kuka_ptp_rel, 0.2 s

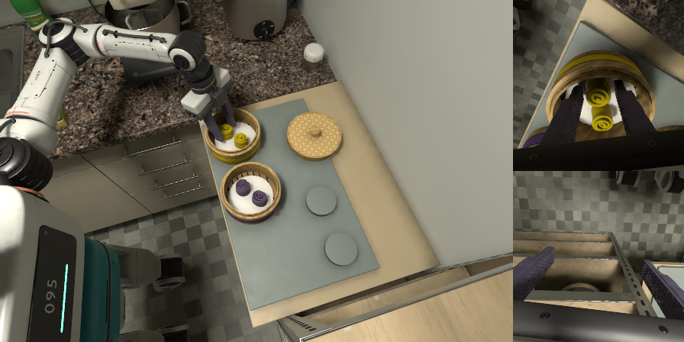R joints 124 59 -94 115 -63 105 -120, 358 -256 199, 0 0 -100, 0 100 0, 128. L joints 85 81 -78 108 95 -85 -17, 432 387 51, 15 -15 -98, 70 71 0, 46. Torso joints 357. Camera 459 -70 754, 4 41 -91, 98 -18 -3

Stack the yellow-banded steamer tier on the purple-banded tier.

R: PTP_REL {A1 0.01, A2 0.06, A3 0.00, A4 0.04, A5 0.00, A6 0.00, A7 -0.01}
L: PTP_REL {A1 0.45, A2 -0.07, A3 0.44, A4 -0.04, A5 0.30, A6 -0.81, A7 0.11}
